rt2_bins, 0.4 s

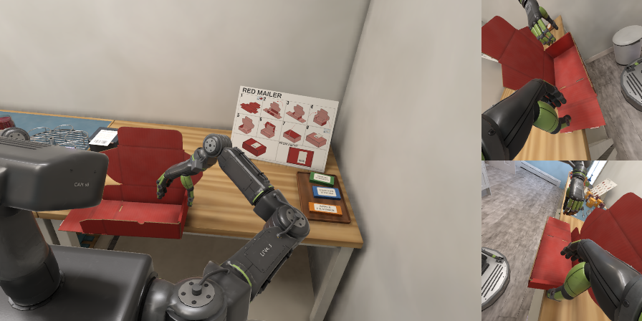R 479 -72 941, -20 8 -98, 20 98 4, 80, tips 15 0 124, 21 95 126, 4 94 125, -13 95 122, -27 94 107. L 477 252 917, 0 0 -100, -28 96 1, 26, tips 15 -26 124, 21 -67 126, 4 -68 125, -12 -68 121, -28 -70 109. Base. Camera -213 -273 1587, 82 2 -57, 7 -100 7

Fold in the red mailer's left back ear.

0 138 165 103 121 97 164 44 128 128 128 128 128 128 128 128 128 128 128 128 128 128 128 128 169 120 128 128 135 186 128 128 128 128 128 128 128 128 128 128 128 128 128 128 128 128 128 128
